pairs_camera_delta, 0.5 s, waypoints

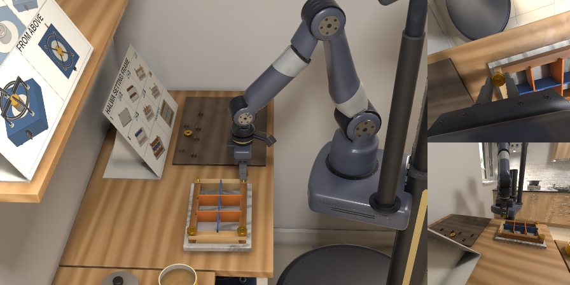R 89 89 1851, 4 79 61, -6 61 -79, 28. Base. Camera 2138, -4 -79 -61

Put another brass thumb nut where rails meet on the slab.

position x=+1 y=+14 z=+10 rotation rx=+0.0 ry=-0.1 rz=+0.1 grip=-28 | base forward=+0 left=+0 turn_left=+0.0
